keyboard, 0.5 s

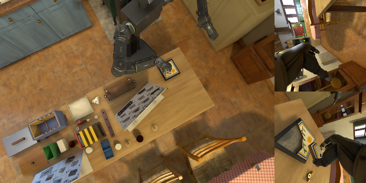R 249 1240 390, 13 90 -41, 95 0 31, 25, tips 13 14 104, 13 66 105, 6 38 53, -9 35 47, -18 35 43. L 656 1212 684, 76 64 11, -14 0 99, 54, tips 12 7 104, 12 -85 105, 5 -36 62, -8 -34 55, -18 -33 50. Base. Camera 2203, 0 98 17, 100 0 0

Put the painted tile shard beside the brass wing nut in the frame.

R> a13 f44 w35 q19 x16 L> x1
